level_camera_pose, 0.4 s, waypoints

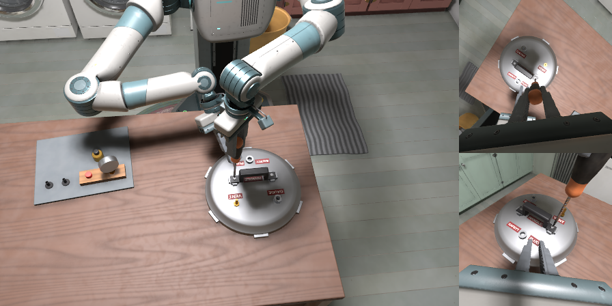R 42 1050 648, 37 76 -54, -82 0 -57, 18. L 40 877 571, 0 100 0, -62 0 -78, 29. Base. Camera 1109, 2 85 53, 100 -3 0
R510762412537576446418500443018 L510719393500600500438500422029 B500500500

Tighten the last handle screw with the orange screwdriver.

R510764412537577447418500443018 L510720392500600500522500403019
